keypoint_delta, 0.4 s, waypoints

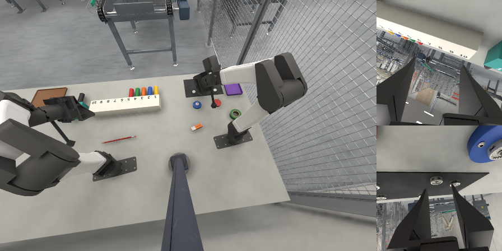R 79 594 519, -36 76 54, -84 -1 -54, 40. L -472 500 298, 24 64 73, -97 24 11, 75. Camera 624, 0 90 44, 100 0 0

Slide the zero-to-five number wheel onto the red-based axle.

R498514505492500496506500504
